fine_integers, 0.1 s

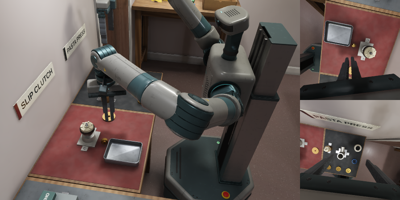R 613 -38 252, 0 0 -100, 0 -100 0, 128. L 530 346 98, 1 -1 -100, 96 28 1, 9. Base. Camera 330 1034 770, 5 -77 -64, -99 -10 4
61275,-3811,25184,31406,-3,-34,12800,52997,34607,9795,18763,25083,3,887,0,0,0

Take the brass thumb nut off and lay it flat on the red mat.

61292,-3784,25177,31415,-4,-17,12800,53326,35899,8473,23195,21032,88,2500,3,7,0
